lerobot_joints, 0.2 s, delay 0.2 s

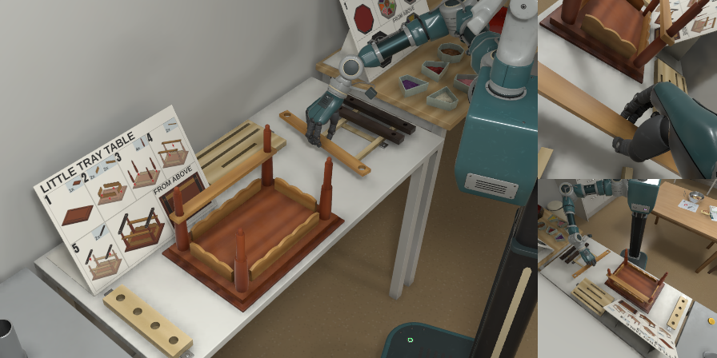R joints 82 69 -111 96 116 -34 -53, 495 -258 72, -1 0 -100, 50 86 0, 28, tips 16 24 125, 21 67 126, 5 68 126, -10 40 66, -21 39 60. Torso joints 705. Base. Camera 83 1264 1308, 27 -70 -66, -93 -36 1
{"j1.pos": 82.4, "j2.pos": 68.7, "j3.pos": -111.2, "j4.pos": 96.3, "j5.pos": 116.3, "j6.pos": -33.8, "j7.pos": -52.9, "grip.pos": 29, "thumb_x.pos": 15.8, "thumb_y.pos": 24.3, "thumb_z.pos": 125.0, "index_x.pos": 20.6, "index_y.pos": 67.0, "index_z.pos": 125.8, "middle_x.pos": 4.5, "middle_y.pos": 67.5, "middle_z.pos": 126.2, "ring_x.pos": -10.3, "ring_y.pos": 39.9, "ring_z.pos": 66.1, "little_x.pos": -21.5, "little_y.pos": 39.0, "little_z.pos": 59.6, "t1.pos": 705.0, "forward.pos": 0.0, "left.pos": 0.0, "turn_left.pos": 0.0}

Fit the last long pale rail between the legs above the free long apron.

{"j1.pos": 95.8, "j2.pos": 73.1, "j3.pos": -110.1, "j4.pos": 106.5, "j5.pos": 107.6, "j6.pos": -42.6, "j7.pos": -33.5, "grip.pos": 13, "thumb_x.pos": 16.1, "thumb_y.pos": 33.8, "thumb_z.pos": 123.1, "index_x.pos": 20.3, "index_y.pos": 60.5, "index_z.pos": 124.2, "middle_x.pos": 4.6, "middle_y.pos": 64.5, "middle_z.pos": 125.1, "ring_x.pos": -10.4, "ring_y.pos": 40.0, "ring_z.pos": 66.1, "little_x.pos": -20.8, "little_y.pos": 39.1, "little_z.pos": 59.8, "t1.pos": 703.1, "forward.pos": 0.0, "left.pos": 0.1, "turn_left.pos": 0.0}
